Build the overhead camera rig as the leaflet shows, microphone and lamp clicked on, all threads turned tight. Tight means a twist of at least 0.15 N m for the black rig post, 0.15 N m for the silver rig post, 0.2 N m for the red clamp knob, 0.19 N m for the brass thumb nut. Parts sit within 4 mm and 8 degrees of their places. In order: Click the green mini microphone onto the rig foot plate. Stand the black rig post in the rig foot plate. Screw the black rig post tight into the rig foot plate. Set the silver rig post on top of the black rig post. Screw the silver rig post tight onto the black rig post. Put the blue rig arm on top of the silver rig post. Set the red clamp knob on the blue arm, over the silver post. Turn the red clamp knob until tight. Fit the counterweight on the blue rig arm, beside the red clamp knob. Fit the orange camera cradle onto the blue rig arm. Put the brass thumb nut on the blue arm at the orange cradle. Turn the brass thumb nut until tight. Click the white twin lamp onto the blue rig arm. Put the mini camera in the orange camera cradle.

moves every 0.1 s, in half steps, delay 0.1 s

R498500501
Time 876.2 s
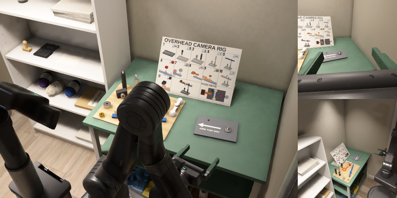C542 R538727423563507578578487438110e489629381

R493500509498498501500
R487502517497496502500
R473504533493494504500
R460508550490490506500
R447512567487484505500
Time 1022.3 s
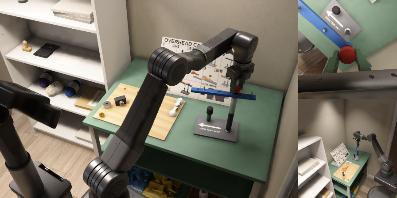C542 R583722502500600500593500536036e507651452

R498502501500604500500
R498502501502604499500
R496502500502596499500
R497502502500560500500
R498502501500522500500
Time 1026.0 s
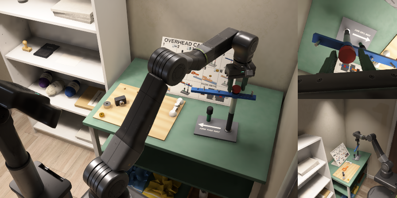C542 R583722502499600500406499465048e507651451

R497498499500396500500
R497498499500398500500
R497498499502398499500
R499498498502396499500
R497498499500404500500
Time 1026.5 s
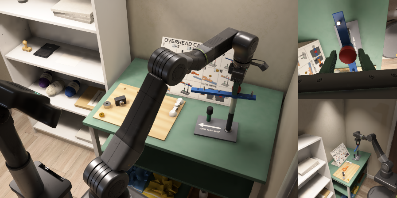C542 R583722502499600500475500403048e507651451

R497498499500440500500
R497498499500478500500
hold
R499498498502500499460
R499498498502500499460
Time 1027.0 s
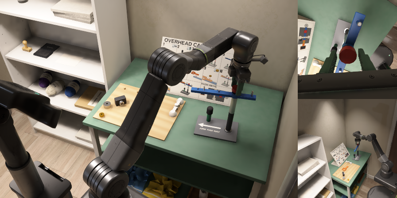C542 R583722502499600500512500401048e507651451

R497498499500500500460
R497498499
R497498499500500500490
R497498499500500500490
R497498499500500500490
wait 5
R497500499499544498500
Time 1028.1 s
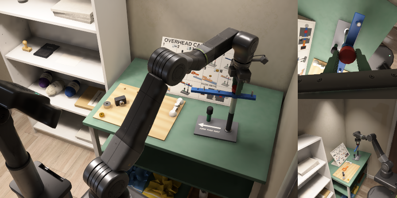C542 R583722502499600500512500401036e507651451

R497500499499586498500
R497502499498602501500
R497502499498602501500
R497502499498604501500
R497502499498604501500
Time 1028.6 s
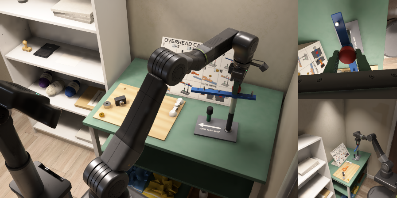C542 R584722502500600501438501422036e507650451

R497502499498604501500
R496502500498602501500
R496502500499602503500
R496502500499604503500
R496502500499604503500
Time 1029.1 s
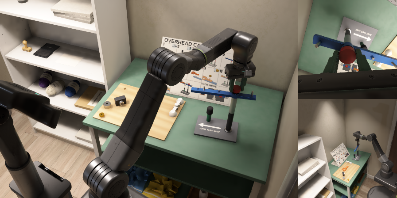C542 R584722502501600500400501506036e506650451

R496502500499604503500
R496502500501604502500
R496502500501604502500
R496502500501604502500
R496502500501602502500
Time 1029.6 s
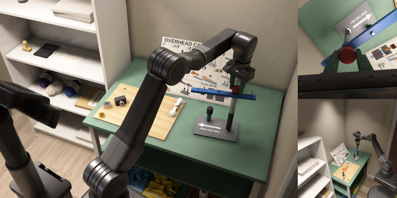C542 R584722502501600499441501581036e506651451

R496502500501602502500
R497502499503604501500
R496502500503604501500
R497502502503604501500
R497502502503604501500
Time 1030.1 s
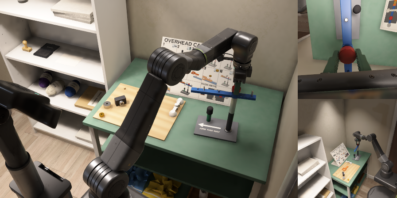C542 R583722502500600499541501591036e507651452

R497502502503604501500
R498502501503602501500
R498502501502602499500
R497502502502604499500
R497502502502604499500
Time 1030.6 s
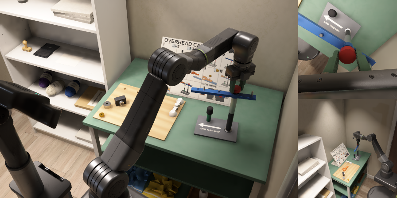C542 R583722502499600499598501518036e507651452

R498502501502604499500
R498502501500596500500
R498502501499560498500
R497502499499522498500
hold
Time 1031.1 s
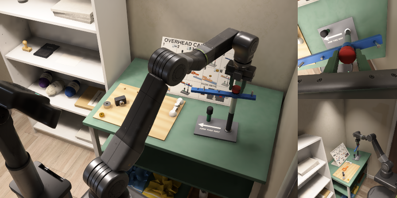C542 R583722502499600500584501446036e507651451

hold
R498502501499500498511
hold
hold
hold
R497500499
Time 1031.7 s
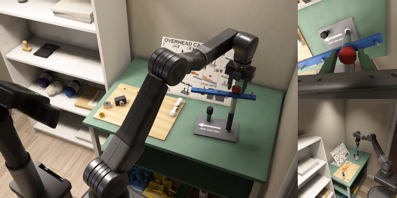C542 R583723502499600500584500445047e507651452

hold
R496498498500492500500
R497498499500454500500
R499498498502412499500
R499498498502392499500
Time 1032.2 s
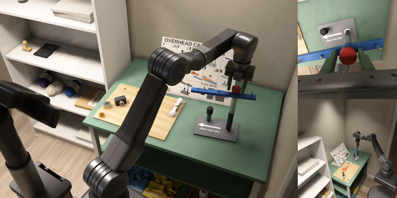C542 R583723502500600500597500476047e507651451

R498498497500388500500
R497498499500388500500
R497498499500388500500
R497498499500390500500
R497498499500390500500
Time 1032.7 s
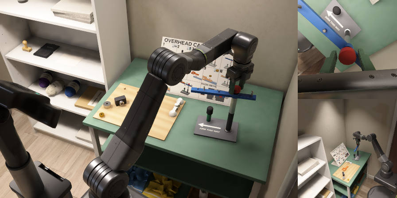C542 R583723502500600500570500571047e507651451

R497498499500388500500
R499498498500388500500
R499498498500388500500
R497498499500390500500
R497498499500390500500
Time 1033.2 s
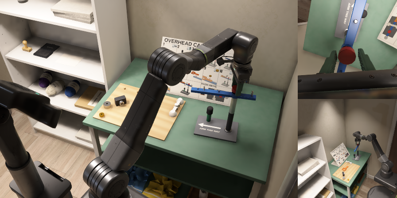C542 R583723502500600500474500597047e507651451

R497498499500388500500
R499498498500388500500
R499498498500388500500
R497498499500388500500
R497498499500390500500
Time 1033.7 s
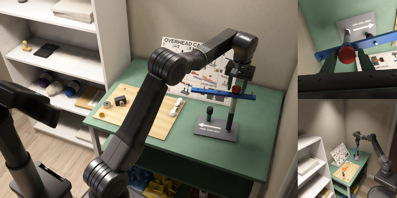C542 R583723502500600500403500526047e507651452

R497498499500390500500
R499498498502388499500
R497498499502388499500
R497498499500388500500
R497498499500388500500
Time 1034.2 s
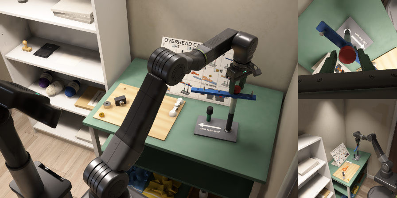C542 R583723502500600500428500430047e507651451

R499498498500390500500
R499496498500390500500
R497498499500396500500
R497498499502434499500
R497498499502476499500
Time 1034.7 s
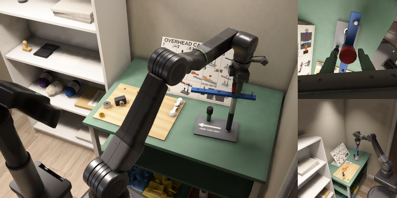C542 R583722502500600500510500400047e507651451

hold
R499500498500500500460
R499498498500500500460
R497498499500502500460
hold
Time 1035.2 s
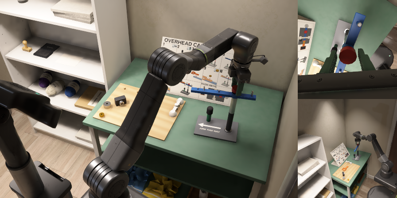C542 R583722502500600500511500401047e507651451

R497498499500500500500
R497498499500500500490
R497498499500500500490
R497498499500500500490
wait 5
R497500499500542500500
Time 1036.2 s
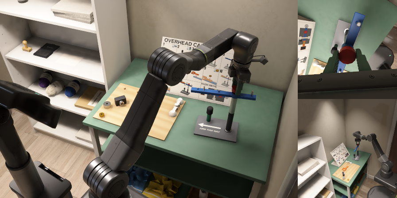C542 R583722502500600500511500401037e507651451

R497500499500586500500
R497502499498602501500
R497502499498602501500
R497502499498604501500
R497502499498604501500
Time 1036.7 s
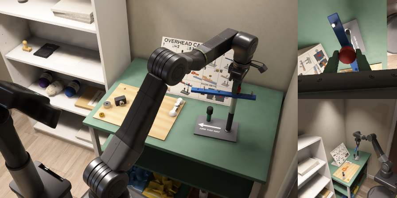C542 R583723502500600500430500428037e507650451

R497502499498604501500
R497502499498604501500
R497502499499602503500
R497502499499602503500
R496502500499604503500
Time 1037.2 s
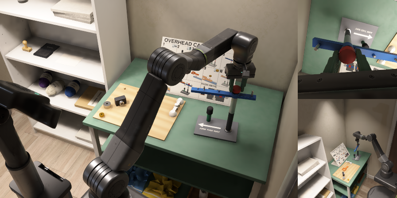C542 R584723502500600500400500507037e507651451

R496502500501604502500
R496502500501604502500
R496502500501604502500
R496502500501604502500
R496502500501604502500
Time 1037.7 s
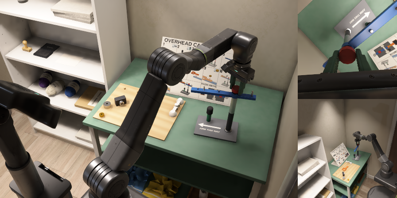C542 R584723502501600499458501591037e506651452

R496502500501602502500
R496502500503602501500
R496502500503604501500
R496502500503604501500
R497502502503604501500
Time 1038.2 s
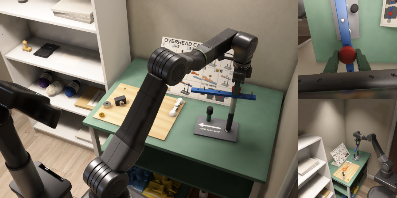C542 R584723502500600499542501591037e507651452

R497502502503604501500
R497502502502604499500
R497502502502602499500
R497502502502602499500
R497502502502604499500
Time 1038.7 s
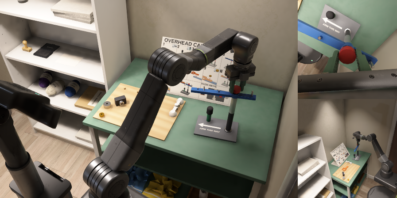C542 R583723502499600500600501509037e507651452

R497502502500604500500
R498502501500596500500
R498502501500560500500
R497502502499522498500
hold
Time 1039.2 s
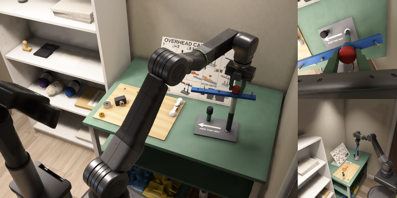C542 R583723502499600500584501446037e507651451

hold
R498502501500500500511
hold
hold
hold
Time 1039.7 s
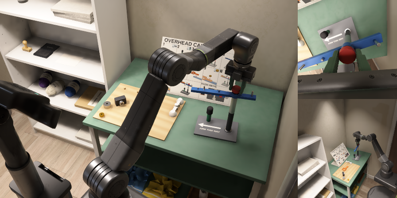C542 R583723502499600500584501445037e507651451

hold
hold
R496498498499492498500
R496498498499454498500
R497498499502412499500
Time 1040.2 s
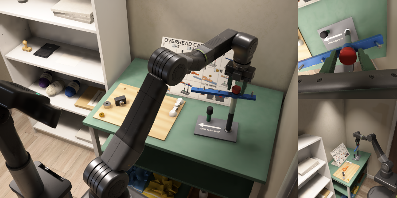C542 R583723502500600499591500458048e507651452

R499496498503392501500
R499496498500388500500
R497498499500388500500
R497500499500390500500
R499498498500390500500
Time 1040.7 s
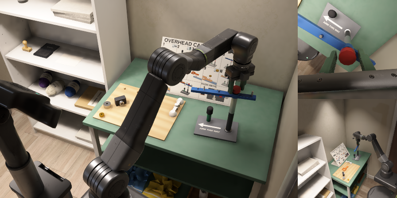C542 R583723502500600500583500555048e507651451

R499498498500388500500
R497498499500388500500
R497498499500390500500
R497498499500390500500
R497498499500388500500
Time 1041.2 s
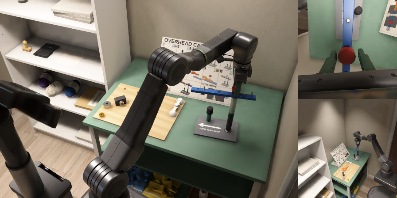C542 R583723502500600500495500600048e507651452

R497498499500388500500
R499498498502388499500
R499498498500388500500
R496498498500390500500
R497498499500390500500
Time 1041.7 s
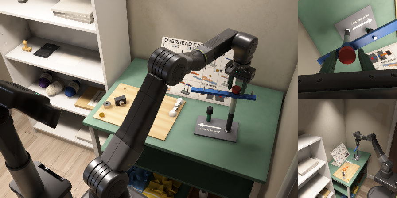C542 R583723502500600500411500546048e507651451

R497496499500388500500
R499498498500388500500
R497498499500388500500
R497498499500390500500
R497498499500390500500
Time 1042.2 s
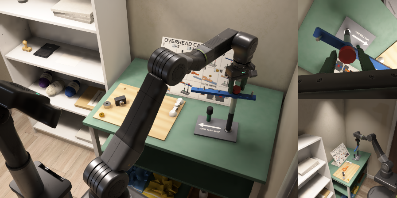C542 R583723502500600500415500447048e507651452

R499498498502388499500
R499498498502388499500
R497498499500390500500
R497498499500390500500
R497498499500388500500
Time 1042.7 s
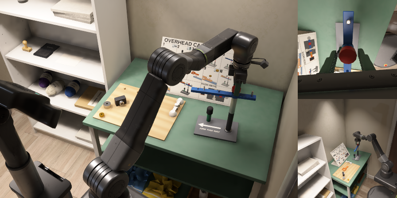C542 R583723502500600500502500400048e507651452

R498498497500396500500
R497498499500434500500
hold
hold
R499498498502500499460
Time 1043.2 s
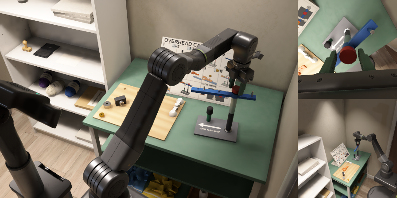C542 R583723502500600500550500413048e507651452

R499498498502500499460
R497498499500500500460
R497498499
hold
R497498499500500500490
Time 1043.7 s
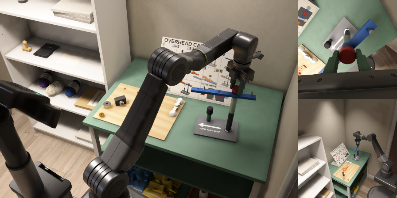C542 R584723502500600500550500414036e507651451

R497498499500500500490
R497498499500500500490
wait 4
R497500499500542500500
R497502499500584500500
R497504499500600500500
R497506499500602500500
